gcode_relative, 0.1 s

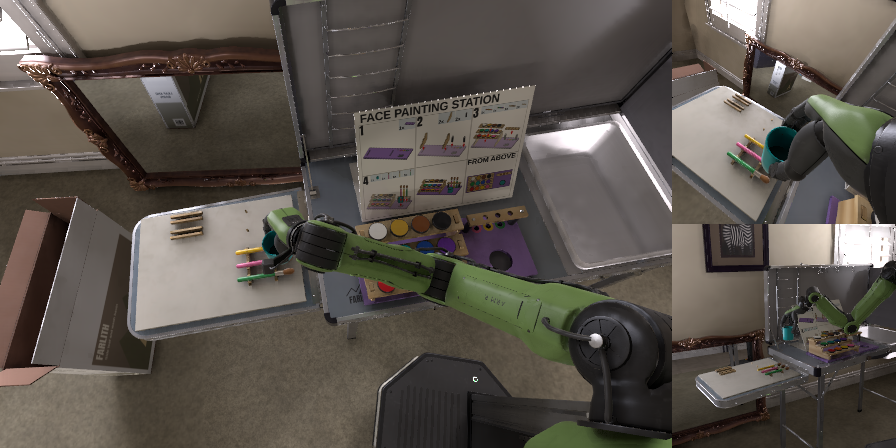R 564 -332 977, 26 15 -95, 50 -86 0, 49, tips 15 15 124, 24 78 125, 6 79 125, -10 43 56. Base. Camera 383 -85 1691, 8 -40 -91, -99 -15 -2

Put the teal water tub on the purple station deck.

G91 G1 X0.0 Y0.0 Z0.0 A0.0 B0.0 C0.0 S34.4
M100 (base) -2.1 0.0 -0.1
